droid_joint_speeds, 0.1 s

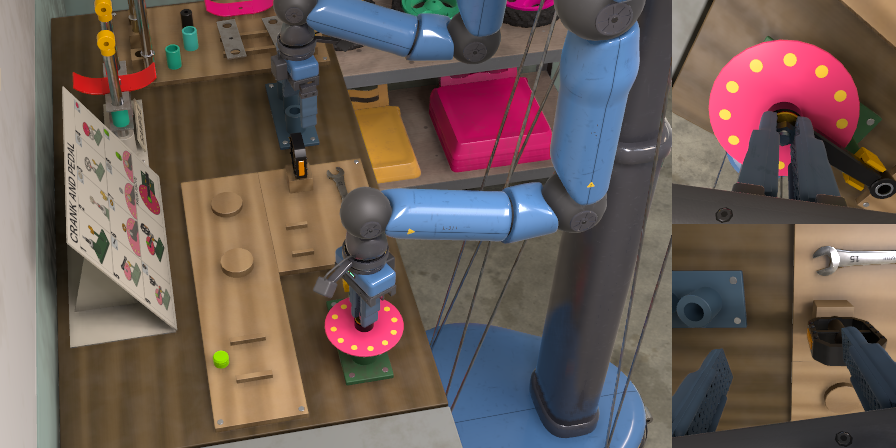R joints 12 -5 114 0 -109 -22, 393 -284 974, 0 0 -100, -17 99 0, 88. L joints -1 -9 111 0 -103 -155, 379 207 937, 0 0 -100, 40 -92 0, 14. Torso joints 828. Base. Camera 644 1333 2295, -14 -69 -71, -98 20 -1

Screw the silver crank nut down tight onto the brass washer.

[0.00, 0.00, 0.00, 0.00, 0.00, 0.00, 0.06, 0.00, 0.00, 0.00, 0.00, 0.00, 0.00, 1.00, 0.000, 0.000, 0.000, 0.00]
